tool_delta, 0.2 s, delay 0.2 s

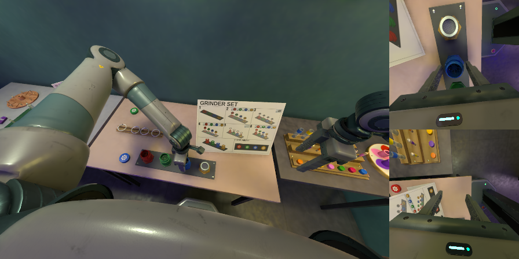R 402 466 190, 0 100 0, -38 0 -93, 74. L -55 671 254, 0 100 0, -16 0 -99, 74. Base. Head 10 55. Camera 1518, 0 82 57, 100 0 0

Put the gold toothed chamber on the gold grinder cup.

R500500500500500500500 L499500471500500487500 B500500500
